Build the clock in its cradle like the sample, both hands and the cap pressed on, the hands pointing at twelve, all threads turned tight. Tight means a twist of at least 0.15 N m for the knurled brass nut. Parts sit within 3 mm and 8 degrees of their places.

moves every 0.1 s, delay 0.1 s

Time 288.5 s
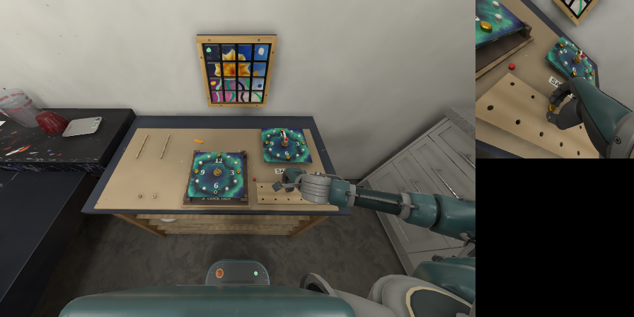C554 R548654327501600500500500600017t515530624i523563625m506561625r490540566l479539560e616573264 E500554

Rt500504500i500496500m500500499
Rt499499500i500496500m500501499
Ri500496500m500501500
Rt500504499i500499500m500497500
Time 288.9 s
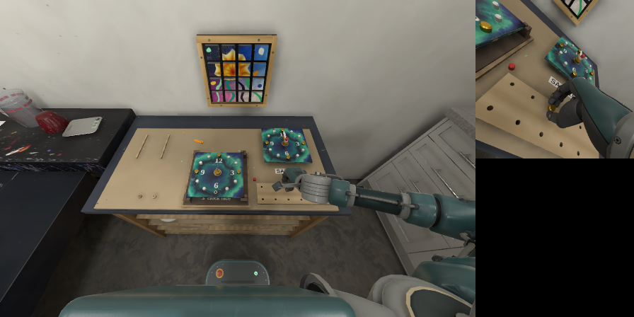C554 R548653327501600500500500600013t515532624i524559625m506561625r490540566l479539560e616573264 E500554

Rt501512497i499497498m500494498r500500498l500500498
Rt502517495i499495498m499493497r500500497
Rl501500497
Ri499494498m499493497r500500497
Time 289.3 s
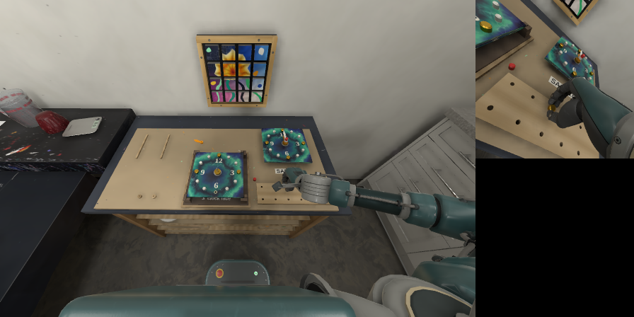C554 R548654327501600500500500600010t516534624i524558625m506560625r490540564l479539558e616573264 E500554

Rm500492497r500500497l501501497
R499499500
R499496499r499500497l500500498
R499492499t501515495i499493497m500492496l500500498
